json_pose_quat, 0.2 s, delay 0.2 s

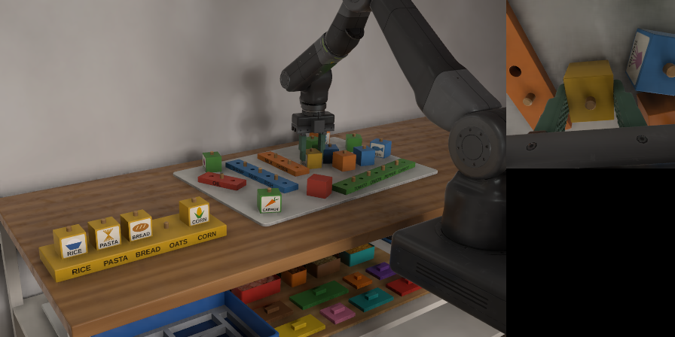R 682 -97 40, 0 0 -100, -27 -96 0, 43. Base. Camera -518 902 541, 79 -52 -33, -55 -83 1
{"arm": {"position": [0.682, -0.097, 0.040], "rotation": [0.000, -0.991, 0.137, 0.001], "gripper": 0.043}, "base": [0.000, 0.000, 0.000]}

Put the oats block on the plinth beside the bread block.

{"arm": {"position": [0.679, -0.090, 0.068], "rotation": [0.000, -0.992, 0.128, 0.002], "gripper": 0.033}}
